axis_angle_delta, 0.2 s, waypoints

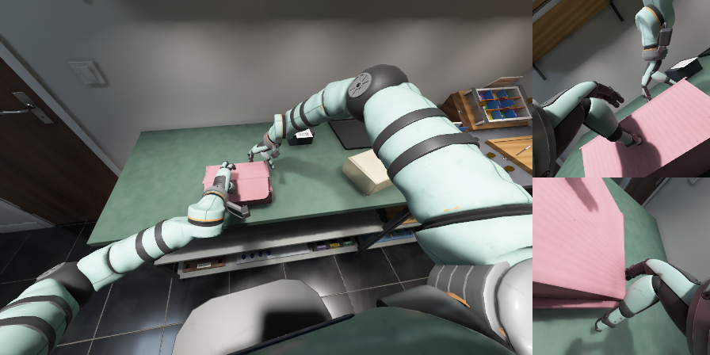R 584 -125 78, -10 -10 -99, 62 77 -14, 81, tips 13 -10 103, 17 90 104, 3 89 106. L 473 -9 149, 52 -30 -80, -82 6 -56, 62, tips 12 -1 105, 18 -75 105, 3 -75 106. Base. Head -14 47. Camera 100 -19 593, 62 -16 -77, -24 -97 1

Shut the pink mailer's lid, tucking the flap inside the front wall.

right position: -0.1 0.0 0.0; rotation: 0.51 -0.54 -0.67 0.8; thumb: 0.0 0.0 0.0; index: 0.1 -0.1 0.0; middle: 0.0 0.0 0.0
left position: 0.0 -0.1 0.0; rotation: 0.16 0.62 -0.76 0.3; gripper: 5.8; thumb: 0.1 -0.4 0.0; index: 0.0 0.0 0.0; middle: 0.0 0.0 0.0
base: 0.0 0.1 0.0
